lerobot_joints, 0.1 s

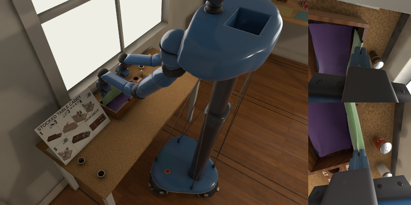R joints -19 36 48 -4 -74 -70, 651 -35 895, 19 0 -98, 98 0 19, 2. L joints -5 30 60 -1 -79 95, 653 169 898, 20 0 -98, 98 0 20, 2. Torso joints 786. Base. Camera -267 911 2050, 37 -57 -74, -83 -55 1
{"right_j1.pos": -18.9, "right_j2.pos": 36.4, "right_j3.pos": 48.4, "right_j4.pos": -3.8, "right_j5.pos": -74.4, "right_j6.pos": -70.3, "right_grip.pos": 2, "left_j1.pos": -5.1, "left_j2.pos": 30.0, "left_j3.pos": 59.8, "left_j4.pos": -1.0, "left_j5.pos": -78.7, "left_j6.pos": 95.3, "left_grip.pos": 2, "t1.pos": 785.8, "forward.pos": 0.0, "left.pos": 0.0, "turn_left.pos": 0.0}

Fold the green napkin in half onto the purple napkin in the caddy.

{"right_j1.pos": -19.3, "right_j2.pos": 34.5, "right_j3.pos": 51.3, "right_j4.pos": -3.8, "right_j5.pos": -76.0, "right_j6.pos": -70.0, "right_grip.pos": 0, "left_j1.pos": -5.2, "left_j2.pos": 27.8, "left_j3.pos": 62.8, "left_j4.pos": -0.8, "left_j5.pos": -80.1, "left_j6.pos": 95.4, "left_grip.pos": 0, "t1.pos": 785.8, "forward.pos": 0.0, "left.pos": 0.1, "turn_left.pos": 0.0}
